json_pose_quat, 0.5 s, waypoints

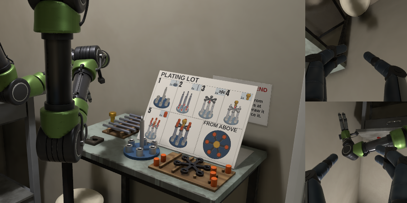R 448 93 1126, 35 85 -40, -94 31 -16, 75, tips 0 -46 145, 12 46 147, -12 46 147. L 646 318 921, 28 -9 -96, 54 84 7, 33, tips 0 24 144, 12 -26 145, -12 -27 145. Camera -467 -916 1389, 77 58 -28, 61 -80 3
{"right": {"position": [0.448, 0.093, 1.126], "rotation": [0.478, -0.525, 0.653, 0.264], "gripper": 0.075, "thumb": [0.000, -0.046, 0.145], "index": [0.012, 0.046, 0.147], "middle": [-0.012, 0.046, 0.147]}, "left": {"position": [0.646, 0.318, 0.921], "rotation": [0.147, 0.282, 0.948, -0.006], "gripper": 0.033, "thumb": [0.000, 0.024, 0.144], "index": [0.012, -0.026, 0.145], "middle": [-0.012, -0.027, 0.145]}}

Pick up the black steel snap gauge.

{"right": {"position": [0.438, 0.043, 0.977], "rotation": [0.156, -0.728, 0.667, 0.025], "gripper": 0.076, "thumb": [0.000, -0.047, 0.145]}, "left": {"position": [0.641, 0.304, 0.934], "rotation": [0.118, 0.423, 0.898, 0.010], "gripper": 0.022, "thumb": [0.000, 0.017, 0.143], "index": [0.012, -0.020, 0.145], "middle": [-0.012, -0.020, 0.145]}}
